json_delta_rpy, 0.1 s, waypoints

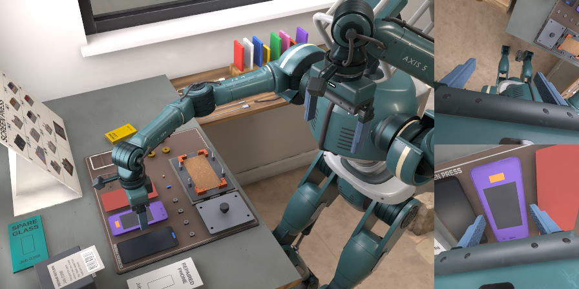R 624 -192 36, 0 0 -100, -18 -98 0, 84. L 348 177 436, 0 0 -100, 0 -100 0, 110. Base. Camera 879 600 936, -42 -65 -64, -83 55 -2

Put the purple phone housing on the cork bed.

{"right": {"position": {"x": 0.0, "y": 0.0, "z": -8.0}, "rotation": {"roll": -0.3, "pitch": 0.3, "yaw": -0.5}}, "left": {"position": {"x": 0.0, "y": 0.1, "z": -0.1}}, "base": {"forward": -0.4, "left": 0.1, "turn_left": 0.0}}
